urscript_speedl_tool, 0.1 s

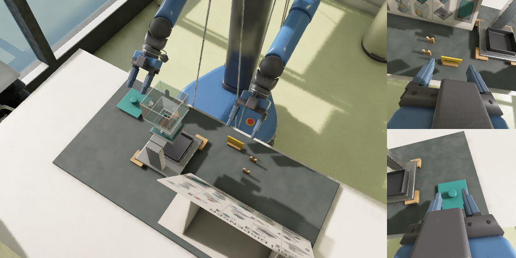R -208 983 752, -41 63 -67, -85 0 52, 50. L 158 990 582, -41 63 -66, -85 0 53, 80. Base. Camera 1806, 0 86 51, 100 0 0

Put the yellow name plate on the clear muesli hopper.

speedl(in_tool([-0.017, 0.005, 0.032, 0.00, 0.00, 0.00]), a=5) # right
rq_move(120) # right
speedl(in_tool([0.000, 0.000, 0.000, 0.00, 0.00, 0.00]), a=5) # left
rq_move(38) # left
set_base([0.000, 0.000, 0.00])
